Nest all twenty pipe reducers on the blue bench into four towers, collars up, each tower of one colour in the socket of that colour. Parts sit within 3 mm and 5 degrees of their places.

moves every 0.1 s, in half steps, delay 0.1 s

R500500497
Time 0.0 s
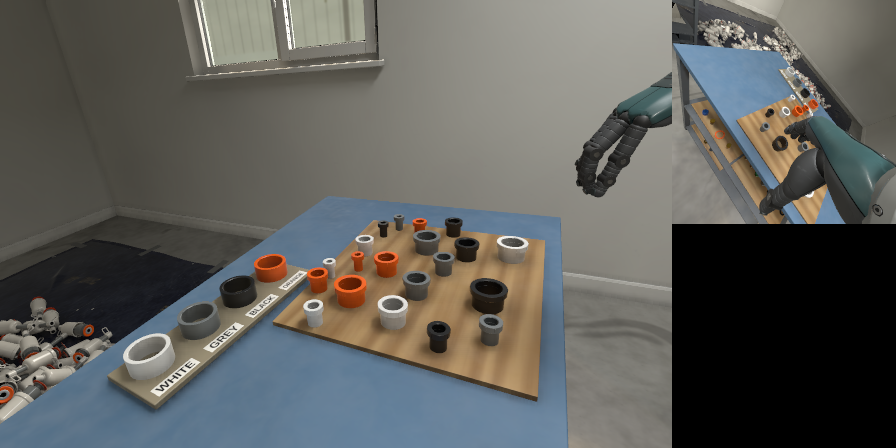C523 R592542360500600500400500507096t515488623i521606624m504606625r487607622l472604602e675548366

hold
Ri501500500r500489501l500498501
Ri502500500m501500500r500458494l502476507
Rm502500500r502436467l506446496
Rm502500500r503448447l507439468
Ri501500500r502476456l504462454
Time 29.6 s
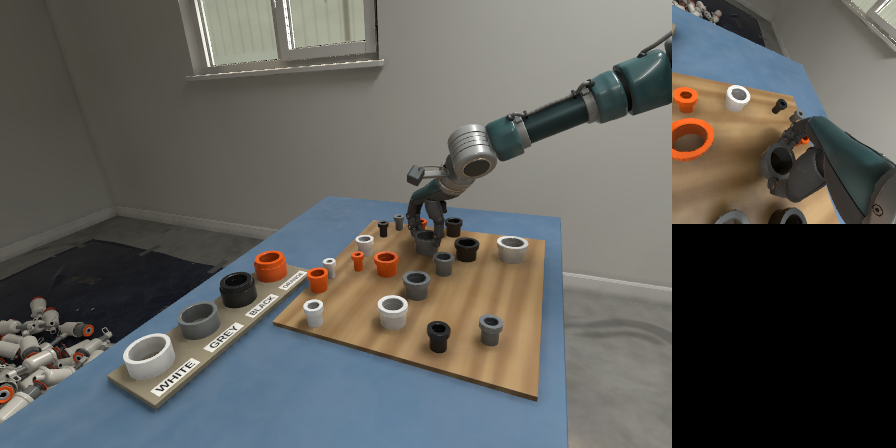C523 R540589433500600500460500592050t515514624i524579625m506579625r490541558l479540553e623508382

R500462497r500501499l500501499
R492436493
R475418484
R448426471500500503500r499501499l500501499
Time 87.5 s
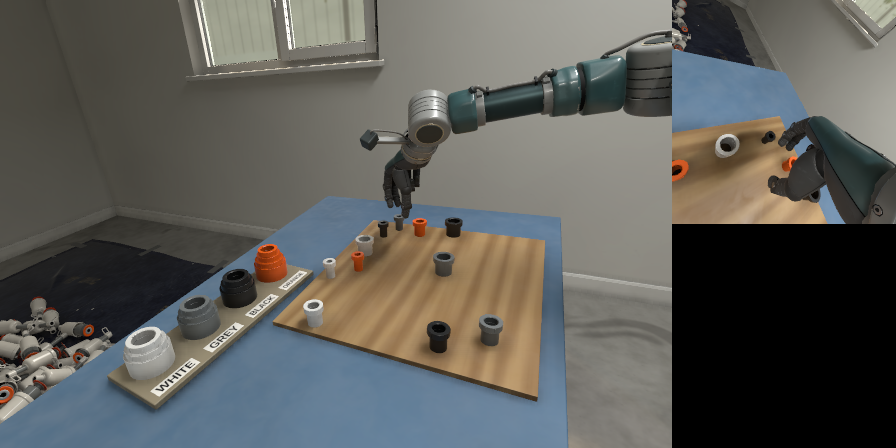C523 R530574440500600501477499597047t515516624i524578626m506578625r490540566l478539560e612513386

R607506532e559456475
R606514530e547462477
R596520527e537470479
R572528518
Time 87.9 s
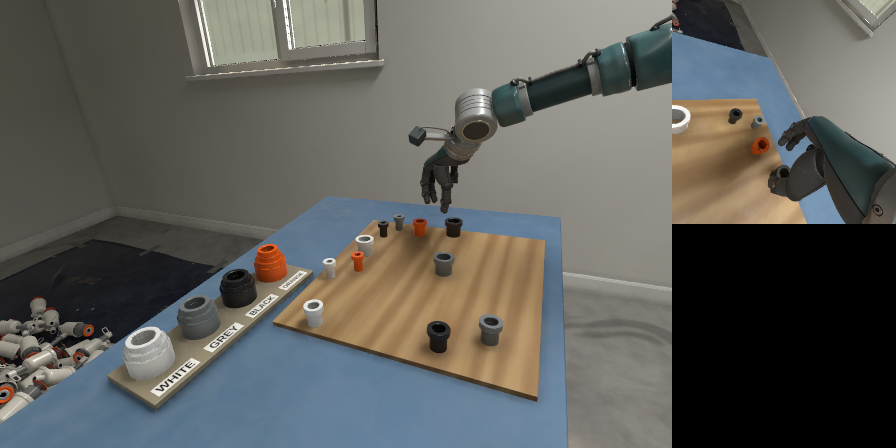C523 R552577447500600501478499597047t515516624i524578626m506578625r490540566l478539560e625502381

R543532510
R518524504
hold
hold
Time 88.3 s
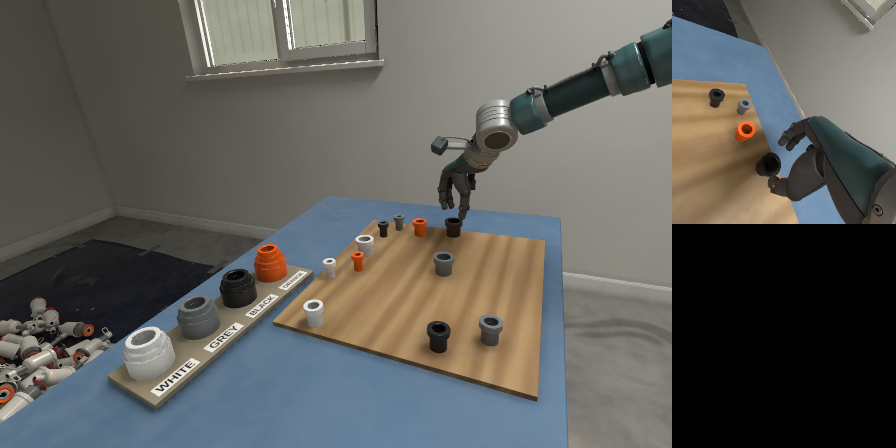C523 R560582449500600501477499597047t515516624i524578626m506578625r490540566l478539560e628500379

hold
R500498497
R500502497
R500512497
R499526496
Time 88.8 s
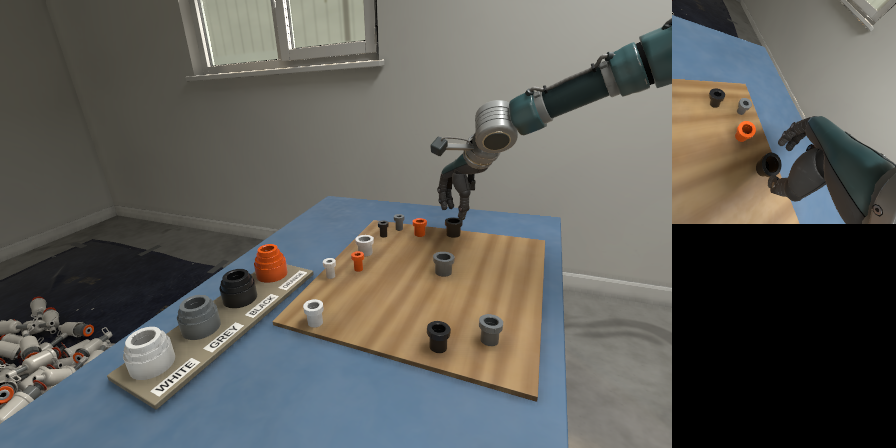C523 R559583449500600501478499597047t515516624i524578626m506578625r490540566l478539560e627500379

R499532496
R500528497t500503500i500497500m500498500
R502518499t500508500i500491500m500492500
R500508497t500512500i500487500m500488500
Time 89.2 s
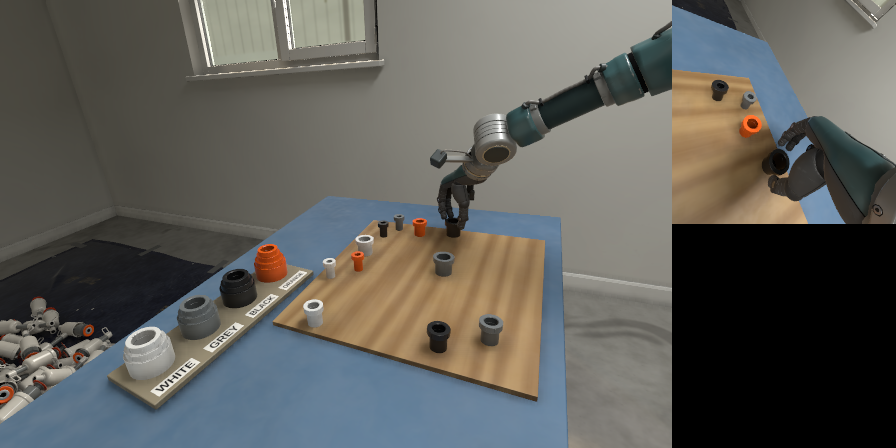C523 R559589449500600501477499597045t515517624i524576626m506577625r490540566l478539560e626501380

Rt500511500i500492500m500488500
Rt500500499i500498499m500501500
R500500497t501506498i499497498m500501499r500500499l501500499
Rt502511497i499494498m500499498r500500497l501500497
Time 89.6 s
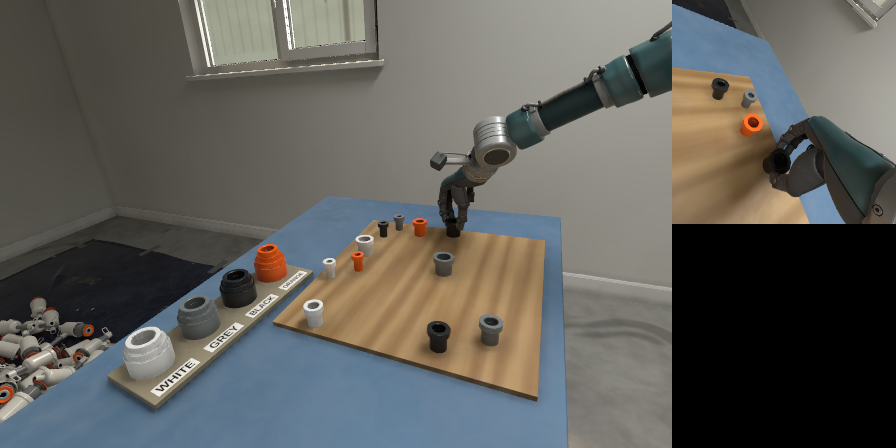C523 R559589449500600501478499597034t514521625i524570626m506570626r490540566l478539560e625502380

Rm500497499
Ri499492499m500496499r500500497
R500486497t501511498r500500497l501500498
R500462497m500496499l501500498
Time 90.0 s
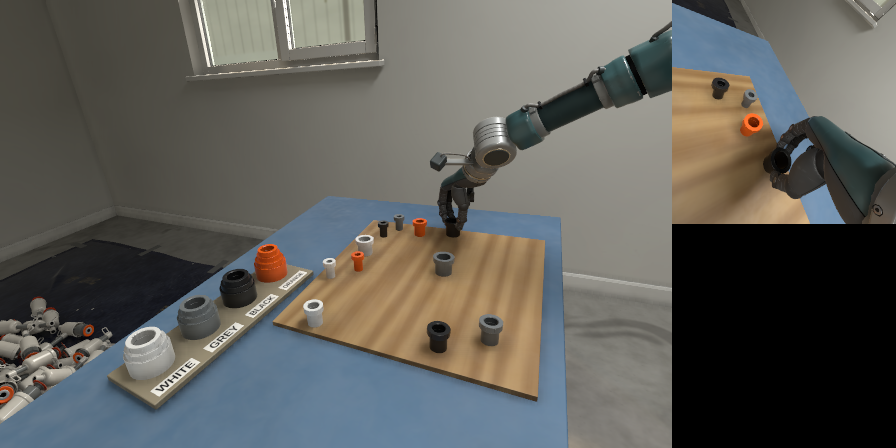C523 R559589449500600501477499597032t515523624i524570626m506570625r490540562l479539557e625501380

R492438493i499492498r500500497l500500498
R480420487t501512498r500500497l500500498
R453424475499500498500l500500498
R425446464r500501497l500501498
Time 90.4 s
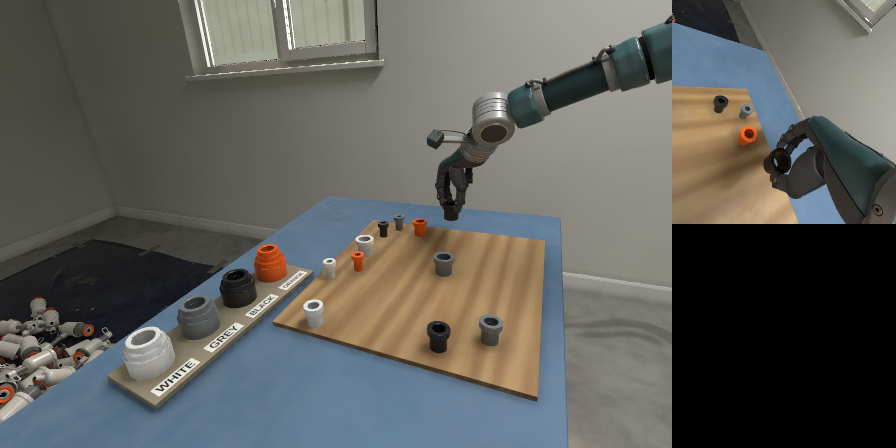C523 R557576448500600501478499597032t515523624i524570626m506569625r490540559l479539554e628499378

R402472454
R395486451
R395490451m500496499r499501499l500501499
R395492451
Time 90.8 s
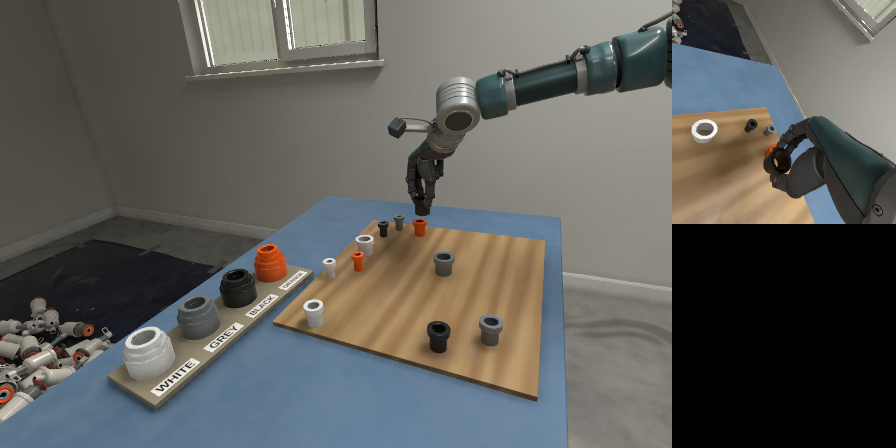C523 R537570439501600500478500597032t515523624i524570626m506569625r490541557l479540552e621504382

R397492450
R397494450r500502499l500501499
R397494450
R395492451e404558505
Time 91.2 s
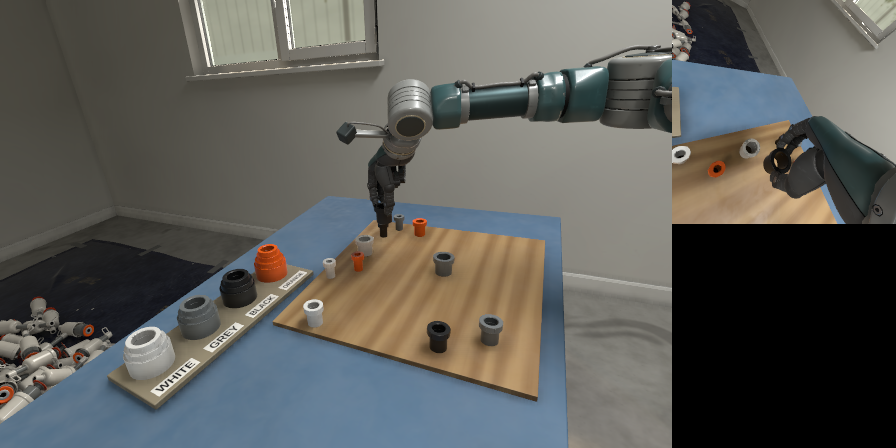C523 R515569429500600500478500598032t515523624i524570626m506569625r490542556l478542551e606518387

R397492450
R398490452
R398492452
R398492452
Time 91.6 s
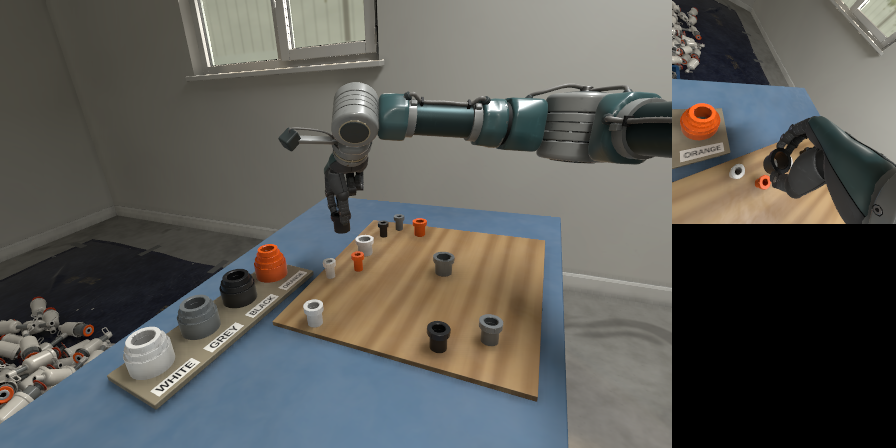C523 R493568419501600500478500598032t515523624i524570626m506569625r490543556l478542551e585529387

R397492450
R399492449
R399492449501498502500e397500460
R398494452
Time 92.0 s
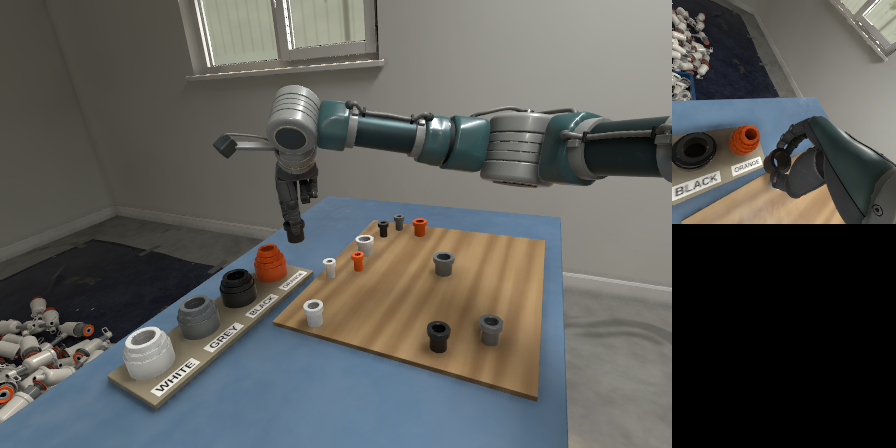C523 R472566409501600500478500598032t515523624i524570626m506569625r490543556l478542551e563534381

R399500453
R404512453
R423524461
R455534477
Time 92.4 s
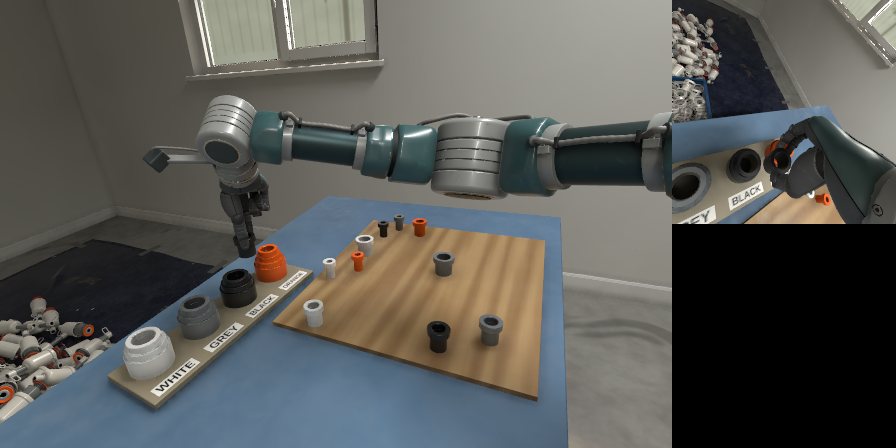C523 R451568399501600500477500597032t515523624i524570626m506569625r490543556l478542551e542533369

R483532490
R498518497
hold
hold
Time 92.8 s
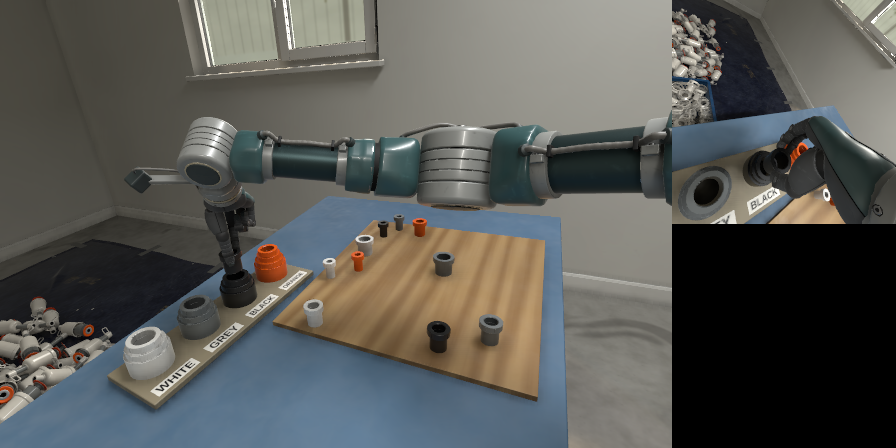C523 R447573398500600500477500597032t515523624i524570626m506569625r490543556l478542551e536534364

R503498498
R503502498
R505508496
R505514496
R503516498
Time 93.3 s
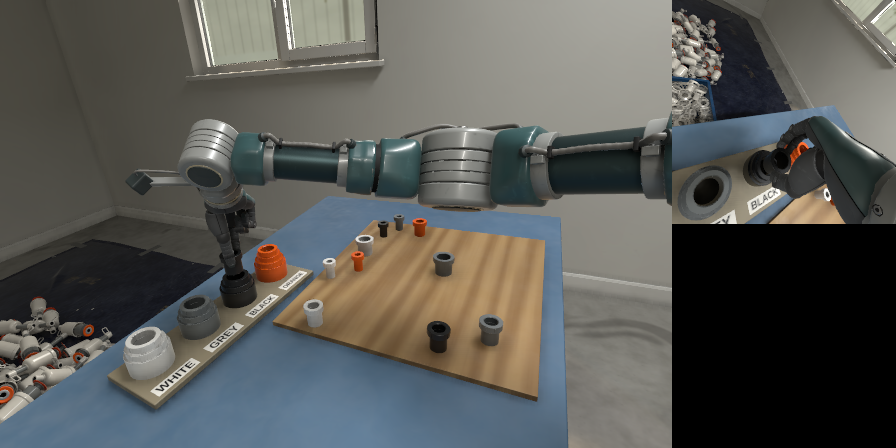C523 R447574397500600500477500597032t515523624i524570626m506569625r490543556l478542551e537535364

R502520499
R500522497
R503522498t501506499i499496499m500498499
R503518498t500501500i500499500m500499500
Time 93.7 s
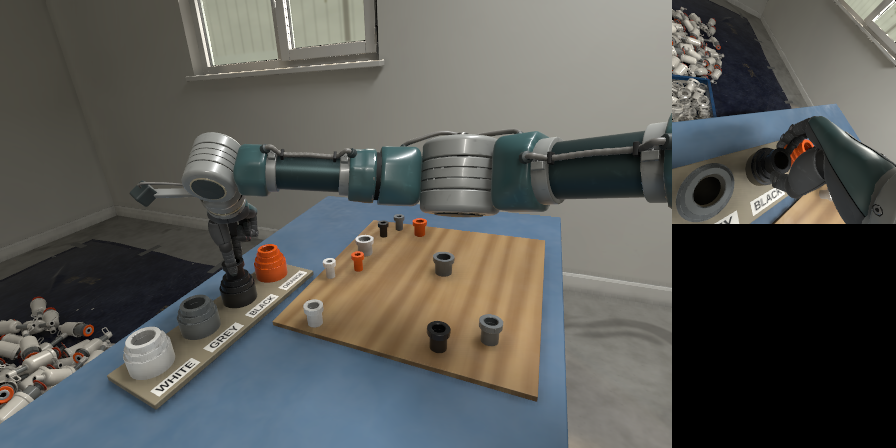C523 R447579397500600500477500597032t515523624i524570626m506569625r490543556l478542551e537536364

R502512499t500499500i500501500m500501500
R500506497t500499500i500502500m500502500
Rt500498500i500502500m500503500
Rt500498500i500503500m500504500
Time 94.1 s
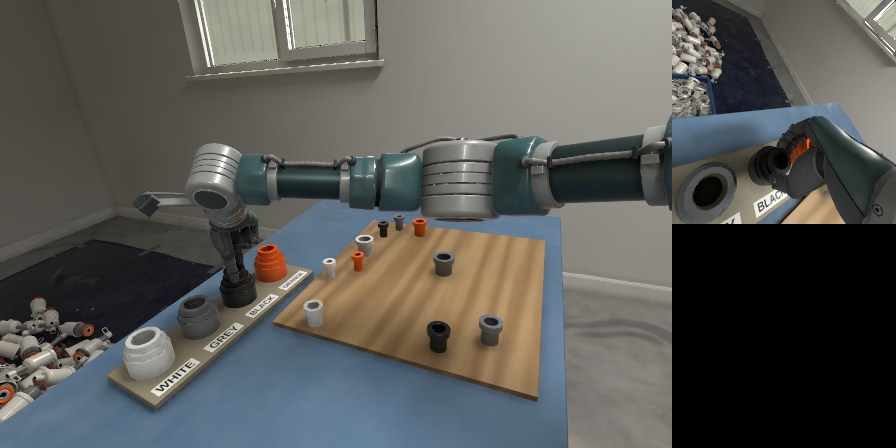C523 R447582398500600500477500597035t515521624i524571626m506570625r490543556l478542551e537538363

Rt500495500i500506500m500508501r500498504l501498502
Rm500506501r500499503l500499503
Rt500497500m500503500r500498507l501498506
Rr500500504l500499504
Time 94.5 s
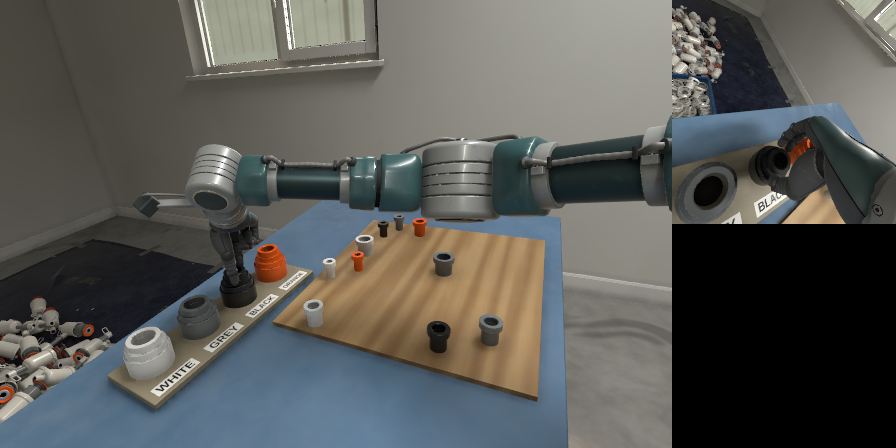C523 R447582397500600500477500597045t515517624i524577626m506577625r490542558l478541553e537538363

R503484498r500500504
R506462498r500500502l500500502
R527450499r500500502e524482525
R565452503500498500500
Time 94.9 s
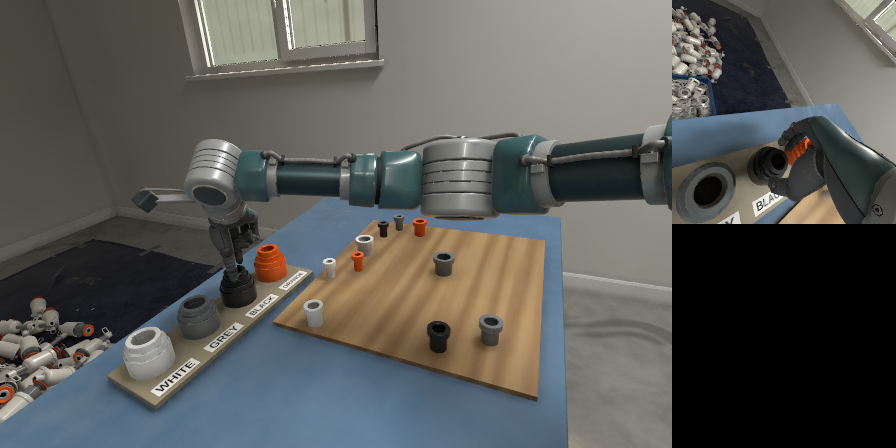C523 R447577397500600500477500597047t515516624i524578626m506577625r490541564l478540557e539536366

R598468511500494500500m500501500r500500502l500500501
R614484511500494500500r500499501
R617498512499494498500r500499501
R617502509499494498500l501500501
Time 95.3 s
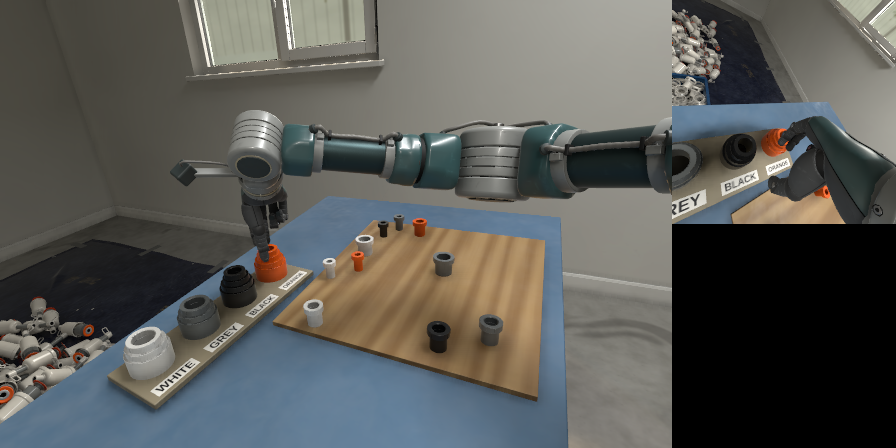C523 R464572400499600501474499597047t515516624i524578626m506578625r490541565l478540559e554537376

R617504509499494498500e620480542
R618504511499494498500e622466535
R618506511499494498500e621454527
R617506512499494498500
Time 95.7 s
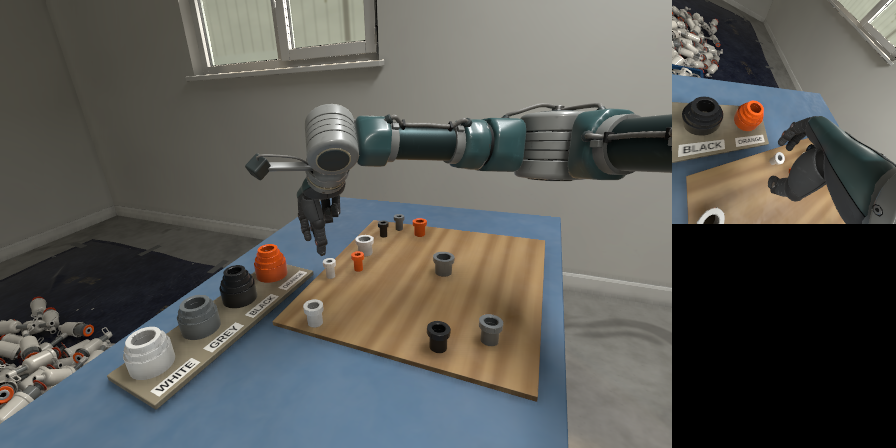C523 R488573402500600501470499595048t515516624i524578626m506578625r490540566l479540559e579533385

R617504512499494498500
R616504510499494498500
R617504509500494500500
R616506510500494500500
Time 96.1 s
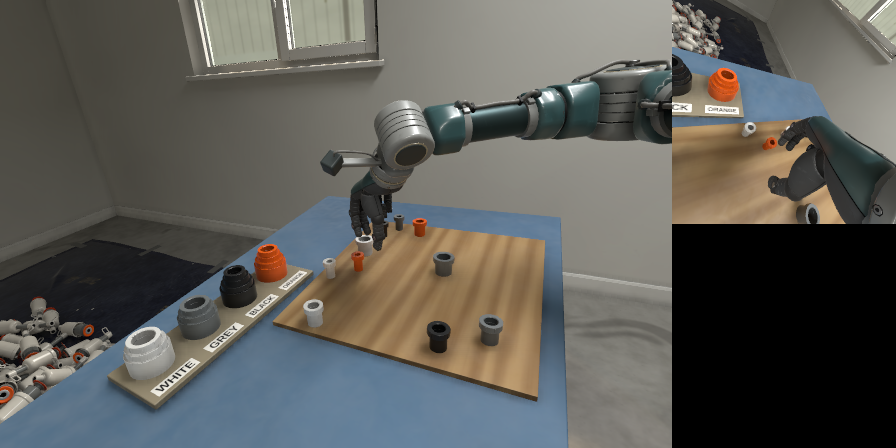C523 R512574405500600501466499594048t515516624i524578626m506578625r490540566l479540559e604519387

R614510511
R608518511499496498500
R590526507499496498500
R562532506
